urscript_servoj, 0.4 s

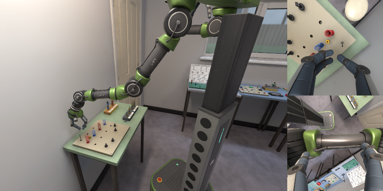R joints 3 81 130 2 110 -2, 250 -230 1642, 0 0 -100, 100 0 0, 126, tips 0 -75 146, 12 74 147, -12 74 147. L joints 46 26 56 -16 -52 -149, 470 642 937, -4 -12 -99, 33 93 -12, 9, tips 0 14 145, 12 -13 146, -12 -12 147. Torso joints 833. Base. Camera -365 775 1537, 70 -57 -43, -63 -78 2
servoj([0.0474, 1.4086, 2.2636, 0.0314, 1.9142, -0.0263]) # right
rq_move(0) # right
set_thumb([0.000, -0.075, 0.146]) # right
set_index([0.012, 0.074, 0.147]) # right
set_middle([-0.012, 0.074, 0.147]) # right
servoj([0.7967, 0.4487, 0.9848, -0.2847, -0.9153, -2.5940]) # left
rq_move(238) # left
set_thumb([0.000, 0.014, 0.145]) # left
set_index([0.012, -0.013, 0.146]) # left
set_middle([-0.012, -0.012, 0.147]) # left
set_torso([0.833])
set_base([0.000, 0.000, 0.0000])

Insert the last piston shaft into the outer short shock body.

servoj([0.0493, 1.4082, 2.2642, 0.0332, 1.9138, -0.0268]) # right
servoj([0.8291, 0.5211, 0.8100, -0.3081, -0.8027, -2.5760]) # left
rq_move(237) # left
set_thumb([0.000, 0.013, 0.145]) # left
set_base([0.000, 0.000, -0.0002])
